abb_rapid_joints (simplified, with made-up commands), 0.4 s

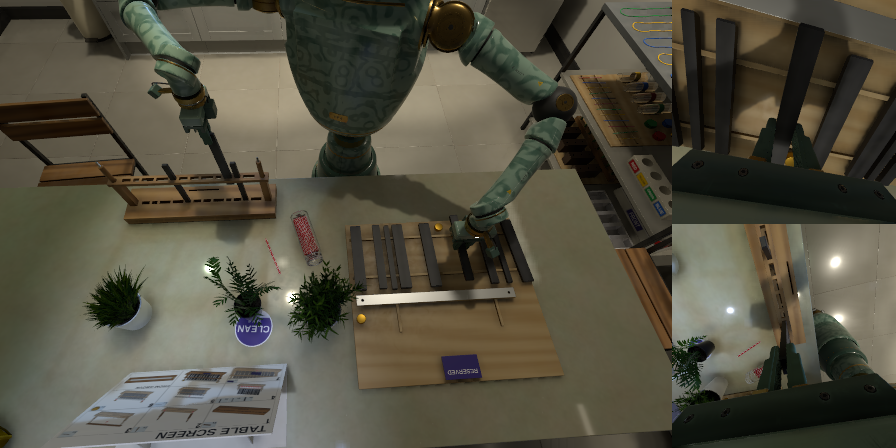R joints 103 58 -98 115 126 -105 -24, 420 -269 335, 1 0 -100, -92 -40 -1, 9. L joints 35 74 -66 93 91 -69 64, 347 476 75, -1 1 -100, 40 -92 -1, 23. Torso joints 401. Base. Camera 899 243 1013, -46 -14 -88, -34 94 2
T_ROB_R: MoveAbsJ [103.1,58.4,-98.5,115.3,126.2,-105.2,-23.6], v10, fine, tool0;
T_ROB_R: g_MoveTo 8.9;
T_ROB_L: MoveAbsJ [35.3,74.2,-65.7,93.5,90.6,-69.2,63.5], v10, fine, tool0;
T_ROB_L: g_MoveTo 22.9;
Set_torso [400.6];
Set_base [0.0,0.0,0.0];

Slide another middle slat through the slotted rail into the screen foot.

T_ROB_R: MoveAbsJ [93.6,58.1,-98.9,114.5,114.5,-97.4,-26.8], v200, fine, tool0;
T_ROB_R: g_MoveTo 0.0;
T_ROB_L: g_MoveTo 0.0;
Set_base [0.1,-0.2,0.0];
